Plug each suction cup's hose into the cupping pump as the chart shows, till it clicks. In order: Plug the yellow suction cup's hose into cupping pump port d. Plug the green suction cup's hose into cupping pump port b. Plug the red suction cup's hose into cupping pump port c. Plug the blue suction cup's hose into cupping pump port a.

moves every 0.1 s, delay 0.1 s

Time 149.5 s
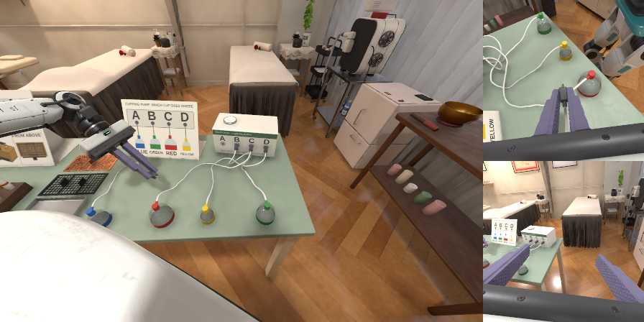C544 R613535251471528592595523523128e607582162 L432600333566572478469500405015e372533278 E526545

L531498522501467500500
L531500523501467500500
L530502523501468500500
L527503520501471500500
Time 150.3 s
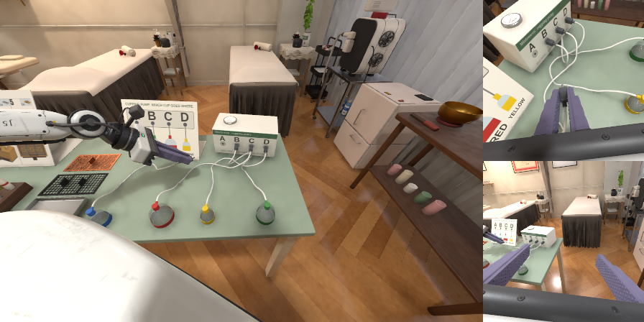C544 R613535251471528592595523523128e607582162 L455600350559573536553500415015e372520273 E526545

L511502507500489500500
L511503506500490499500e507496513
L511503506500490499500e500513509
L513504509500487499500e495535510
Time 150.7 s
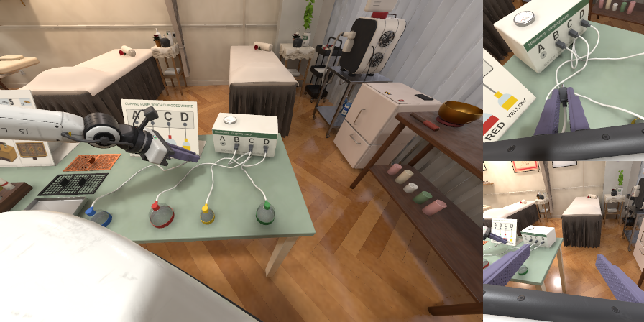C544 R613535251471528592595523523128e607582162 L460602353552572546566500425015e376515279 E526545

L517506516500480500500e497560519
L522508521500475500500
L523509526501472500500e525582539
L523511527501471500500e541576543
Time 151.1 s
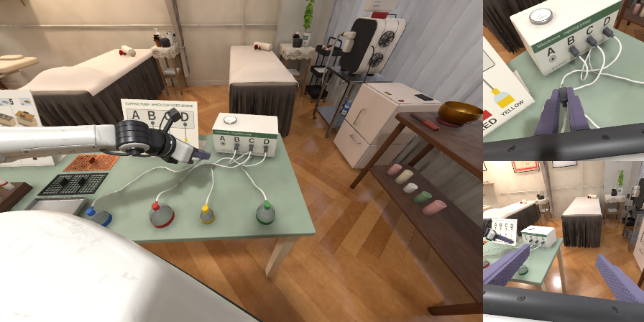C544 R613535251471528592595523523128e607582162 L469605361536572559586499448015e376539287 E526545

L522512527501473500500e551561541
L518513526500477501500e551545533
L513512522500484501500
L507510518
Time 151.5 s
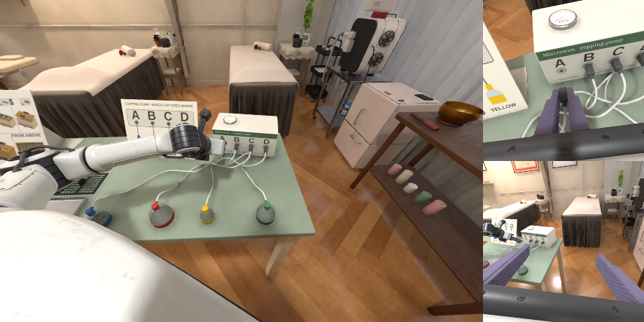C544 R613535251471528592595523523128e607582162 L478610372512572568599500483015e396566304 E526545

L503508512500498500500
hold
hold
hold
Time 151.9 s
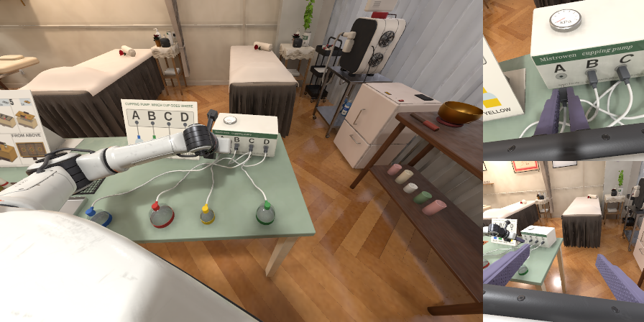C544 R613535251471528592595523523128e607582162 L479612377509572569599500487015e402571307 E526545

L500499504
L501499509
L501499510
L501499508
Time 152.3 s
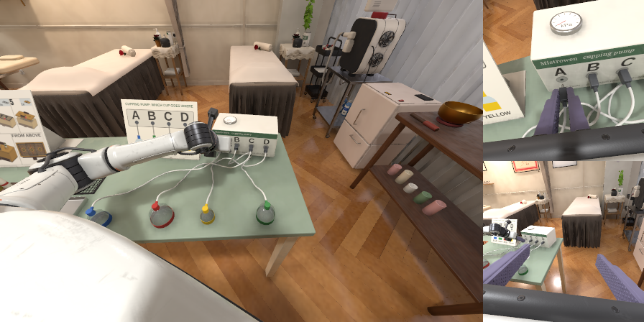C544 R613535251471528592595523523128e607582162 L479612379509572569599500487015e403571307 E526545

L501500507
L501500507
L501500507
L501500508
